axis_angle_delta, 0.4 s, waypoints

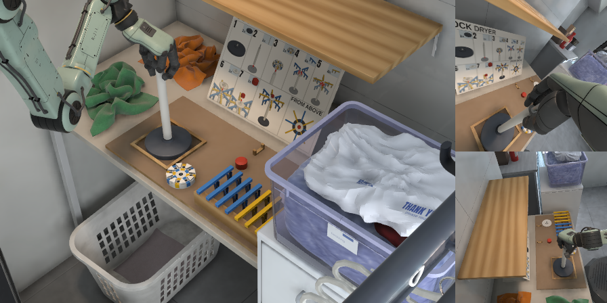R 476 268 281, 0 0 -100, 73 -68 0, 21, tips 17 34 149, 32 74 151, 8 73 150, -14 51 67. Camera 22 -1264 1437, 28 68 -68, 91 -41 -3

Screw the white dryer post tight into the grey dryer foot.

position: 0.0 0.0 0.0; rotation: -0.34 0.34 0.88 0.3; gripper: 3.1; thumb: 0.3 -0.3 -0.1; index: -0.1 0.6 -0.1; middle: 0.0 0.7 0.0; ring: 0.0 -0.2 0.9
